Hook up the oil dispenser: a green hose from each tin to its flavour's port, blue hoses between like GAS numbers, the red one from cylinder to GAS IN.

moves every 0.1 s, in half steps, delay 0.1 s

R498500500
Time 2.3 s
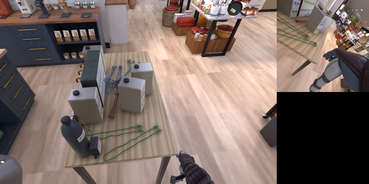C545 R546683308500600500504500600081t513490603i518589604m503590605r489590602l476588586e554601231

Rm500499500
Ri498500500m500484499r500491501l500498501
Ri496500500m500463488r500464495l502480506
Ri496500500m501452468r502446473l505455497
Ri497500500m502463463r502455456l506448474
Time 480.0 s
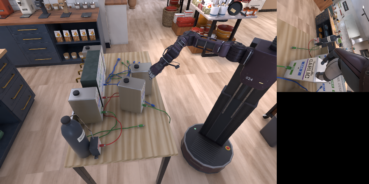C545 R522659438469591526432498427016t512520605i513559606m505537563r492534555l482533550e588622500

B497470500
B497463499
B496462499
B497469499
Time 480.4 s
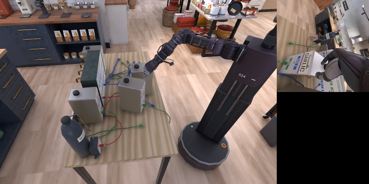C545 R513659448469591526432498427016t513520605i513559606m505537563r492534555l482533550e580622508

B498481500
hold
hold
hold
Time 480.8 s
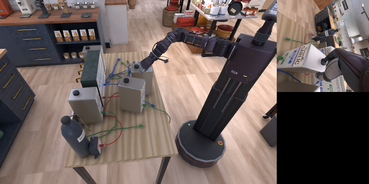C545 R508659453469591526432498427016t513520605i513559606m505537563r492534555l482533550e574622515

hold
hold
hold
hold
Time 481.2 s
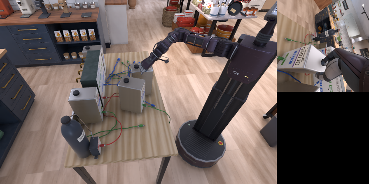C545 R508659453469591526432498427016t513520605i513559606m505537563r492534555l482533550e574622514

hold
hold
hold
hold
R497498505498504498500
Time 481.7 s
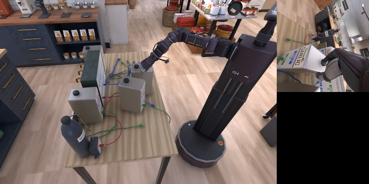C545 R508659453469591526432498427016t513520605i513559606m505537563r492534555l482533550e574622515

R494496509495510497500
R487494517493518495500
R480494522490524492500
R471492530486532490500
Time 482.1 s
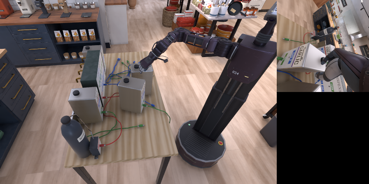C545 R507658455472593525427497431016t513520605i513559606m505537563r492534555l482533550e574622515

R463490540482538489500
R456488549477546488500
R452486556473554487500
R449484561471558489500
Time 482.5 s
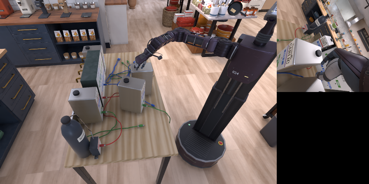C545 R500657463486597519412496453016t513520605i513559606m505537563r492534555l482533550e573622513

R447484563470560492500
R447486565469560496500
R447486565467560498500
R449486563468558502500
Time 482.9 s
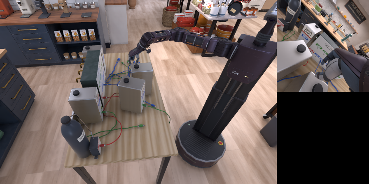C545 R489654475497600500400497494016t513520605i513559606m505537563r492534555l482533550e571621511

R453486562471556506500
R460488555475550507500
R464490548477544506500
R471492538481538506500
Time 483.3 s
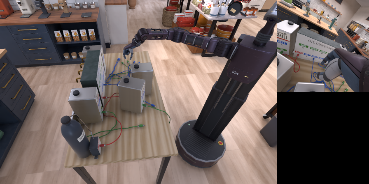C545 R479652487492598481405499532016t513520605i513559606m505537563r492534555l482533550e569620508

R479494528485530507500
R485494519491522506500
R490496514495514505500
R497496505498508502500
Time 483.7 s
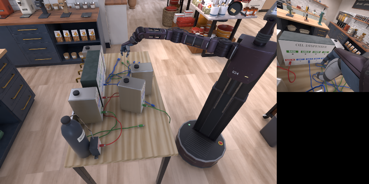C545 R473650494483594472415500552016t513520605i513559606m505537563r492534555l482533550e568620505

hold
hold
hold
hold
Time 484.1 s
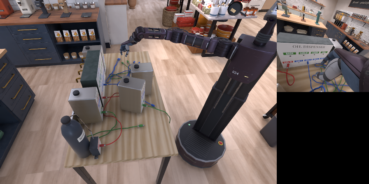C545 R472650494481594472417500555016t513520605i513559606m505537563r492534555l482533550e567620505

hold
Rt500497501i500504501
Rt500488501i499514501
Rt500478500i500524499
Rt500474498i500525497
Rt500480497
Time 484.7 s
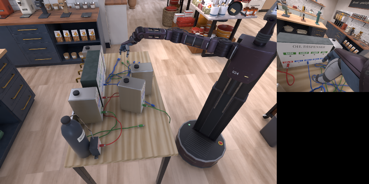C545 R472650494481594472417500555039t512505606i512576606m505537563r492534555l482533550e567620505

Ri500509498
hold
hold
hold
hold
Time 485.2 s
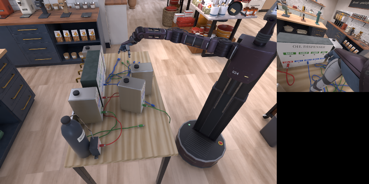C545 R472650494481594472417500555061t512490603i512590604m505537563r492534555l482533550e567620505

R512498500t500503501i500497501
R523498502t501509500i500490500
R537500503t500514495i500489497
R550500505t500515489i500487490
R562498506t500512487i500488487
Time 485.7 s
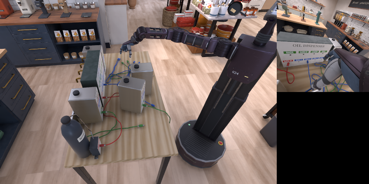C545 R476650495481594472417500555048t513498603i512580604m505537563r492534555l482533550e570620509

R573498506t501511491i501490490
R576498506t501511496i501490496
R574500506t501510498i501490499
R566500506t500504499i500495500
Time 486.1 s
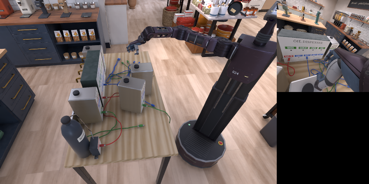C545 R489650496480594472417499556026t513513591i513566592m505537563r492534555l482533550e580622521

R558500505i501496500
R543500502t500499500e528516519
R529500501e517510513
R514500499t500501501
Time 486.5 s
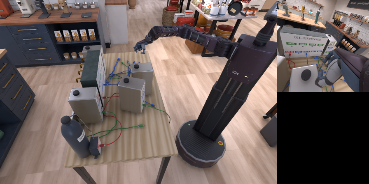C545 R501650498481594472417499556018t514518590i514560592m505537563r492534555l482533550e588623528

Rt500504499i500495498m500500499r500500499
Rt500502500i499500500r500499500
hold
Rr500500501
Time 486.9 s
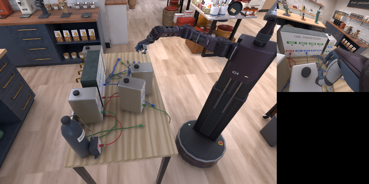C545 R502650498481594472417500555015t514520590i514558591m505537562r492533555l482533550e590623529

Ri500501500m500500501
hold
B501497500
B501491500
B502484500
R496502501 B504477501
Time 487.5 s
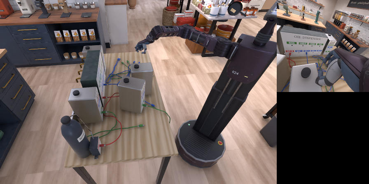C545 R502650498481594472417500555016t514520590i514559592m505537563r492534556l482533550e588623530

B505471501
B505466500
B506461500
B507457501
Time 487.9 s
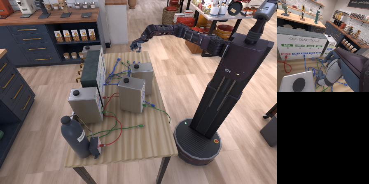C545 R491650505481594472417500555016t514520590i514559592m505537563r492534556l482533550e578623536

B508452501
B509448501
B509446501
B509445501
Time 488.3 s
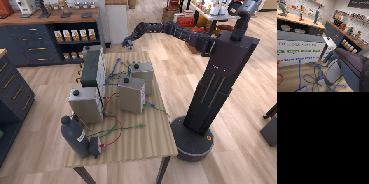C545 R473650514481594472417500555016t514520590i514559592m505537563r492534556l482533550e560623546

B509443501
B509443501
B509444501
B509445501
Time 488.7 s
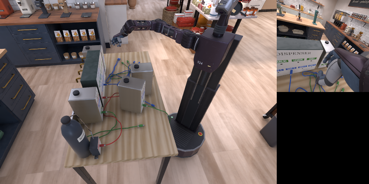C545 R452650526481594472416500555016t514520590i514559592m505537563r492534556l482533550e539623558

B508447501
B508449501
B507454501
B507457501
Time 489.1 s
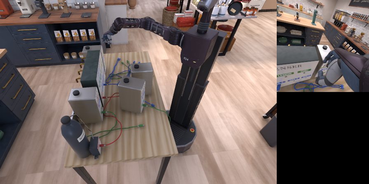C545 R431650538482594472416500555016t514520590i514559592m505537563r492534556l482533550e518623569

B506462500
B505467500
B504473500
B504480501
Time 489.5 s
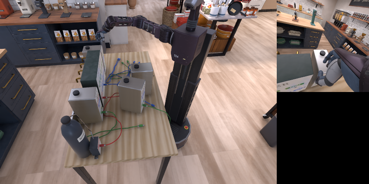C545 R417650546482594472416500554016t514520590i514559592m505537563r492534556l482533550e504623578

B503486501
B501493500
hold
hold
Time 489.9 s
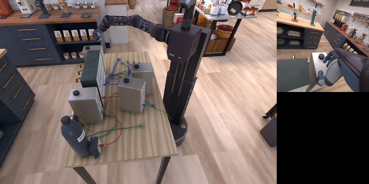C545 R411650549482594472416500554016t514520590i514559592m505537563r492534556l482533550e498623581

hold
hold
hold
hold
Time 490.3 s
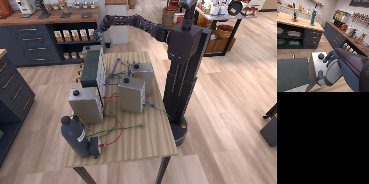C545 R411650549481594472416500554016t514520590i514559592m505537563r492534556l482533550e498623581

hold
hold
R505500495502496502500
R507504493503490506500
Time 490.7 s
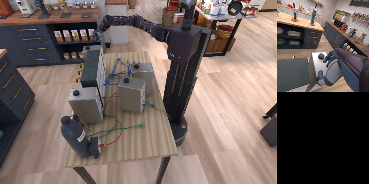C545 R411650549482594472416500554016t514520590i514559592m505537563r492534556l482533550e498623581

R512510488506484509500
R515512483507478513500
R521516480510468519500
R526520475510460522500
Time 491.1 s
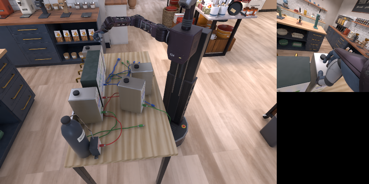C545 R413652547479594473411493546016t514520590i514559592m505537563r492534556l482533550e501624583

R531524472511454526500
R532528467510448529500
R536532465508444531500
R538534464506442531500e540508517
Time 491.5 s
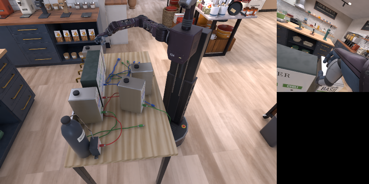C545 R418657542471592472405474515016t514520590i514559592m505537563r492534556l482533550e510626588

R538534462505440527500e529484513
R536534463503440524500
R525526473501454518500
R517520481500470512500
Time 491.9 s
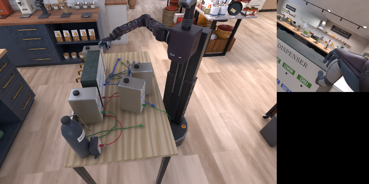C545 R425663534467587462414456474016t514520590i514559592m505537563r492534556l482533550e516622590

R514516479500474508500
R516516479499474506500
R518516478499474504500
R525524471501462504500
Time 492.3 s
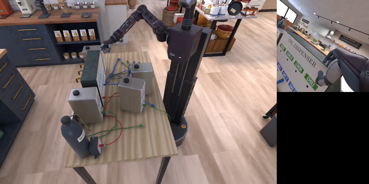C545 R429667531469584456424450458016t514520590i514559592m505537563r492534556l482533550e508605585

R533534461505448503500
R540542452508438500500
R543544447514434497500
R542544445519436492500
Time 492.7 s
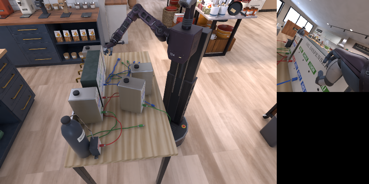C545 R435673524483585450443450434016t514520590i514559592m505537563r492534556l482533550e499602578

R544544445524440489500
R545542447531444490500
R543542447535448491500
R540546452535454493500
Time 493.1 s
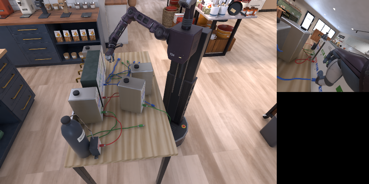C545 R445683513508592463475466410016t514520590i514559592m505537563r492534556l482533550e488605570

R534552457534462496500
R530558464530468498500
R523564471526476499500
R518574478520482500500
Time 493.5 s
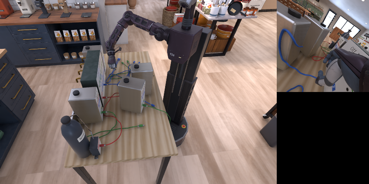C545 R452694506519598489501489401016t514520590i514559592m505537563r492534556l482533550e481611564

R513580485515488501500
R508586490509494502500
R503588495
R504584497
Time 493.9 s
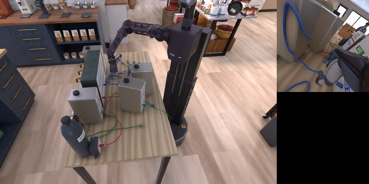C545 R455710503520598502511500401016t514520590i514559592m505537563r492534556l482533550e480629562

R502574498500498502500
R502560498
R502548498
R502534500
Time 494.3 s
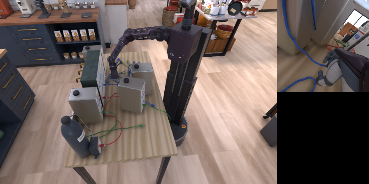C545 R455726503519598502512500401016t514520590i514559592m505537563r492534556l482533550e482644559

R502524500
R502512500
hold
hold
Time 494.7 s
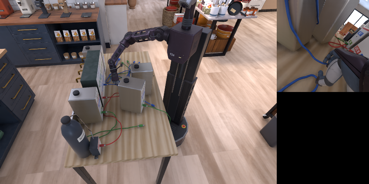C545 R455731503519598502512500401016t514520590i514559591m505537563r492534556l482533550e482649557

R504496491
R505494483
R507496474
R509502474
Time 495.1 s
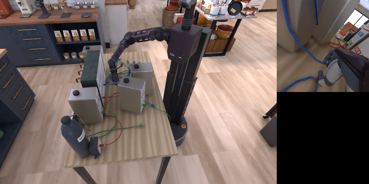C545 R455731501519598502512500401016t514520590i514559591m505537563r492534556l482533550e482649557

R509508482
R505510493
R502508500
hold
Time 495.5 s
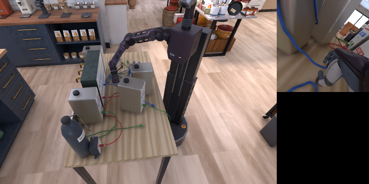C545 R456732498519598502512500401016t514520590i514559591m505537563r492534556l482533550e482651556

hold
hold
R504504499500500508500
R508508500499502515500
R510512500496502523500
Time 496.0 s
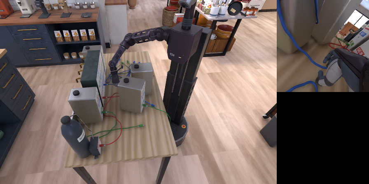C545 R456733498517599502512500401016t514520590i514559591m505537563r492534556l482533550e482651556

R510514500497500527500
R510514500497500527500
R508510500498500521500
R506506499498500513500r500500499
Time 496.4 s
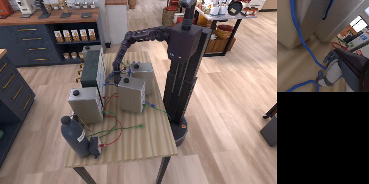C545 R457736498500600500511500401016t514520590i514559591m505537563r492534556l482533550e484648559

hold
hold
hold
R502502498
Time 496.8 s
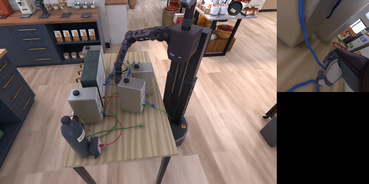C545 R458737498495600499511500401016t514520590i514559591m505537563r492534555l482533550e484648560

R502504498t501505500i501495500
Rr500500501
hold
Ri500495500
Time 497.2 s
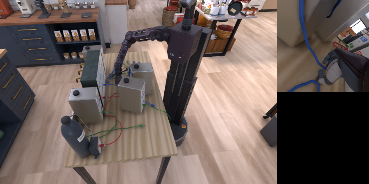C545 R458737498495600499511500401010t514523591i515555591m505537563r492534555l482533550e484648560

Rt500501500i500495500
Rt500502500i500495500
Rt500503500i501495500
Rt500503500i501495500
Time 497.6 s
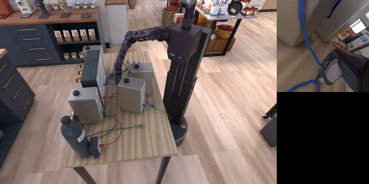C545 R458737498495600499511500401005t515526591i515550592m505537563r492534556l482533550e484648560

R502500500t500503500i501495500
Rt500503500i500495500
Rt500504500i500495500
Rt500504500i501495499
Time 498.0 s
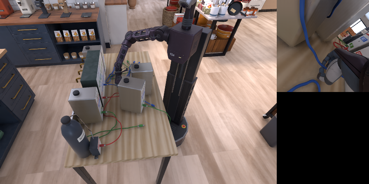C545 R458737498495600499511500401000t515529591i516544592m505537563r492534556l482533550e484648560

Rt500504500i501495499
Rt500505499i501496498
Rt500502499i500498498
Rt501505497i501495496m500500498r500500499l500500499
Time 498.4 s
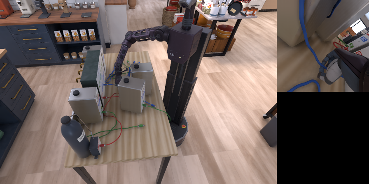C545 R458737498495600499511500401000t514530591i517542593m505537563r492534556l482533550e484648560

Rt501506496i501493495m500500497r500500497l501500498
hold
Rm500500497l501500498
Rm500500497r500500498l501500498
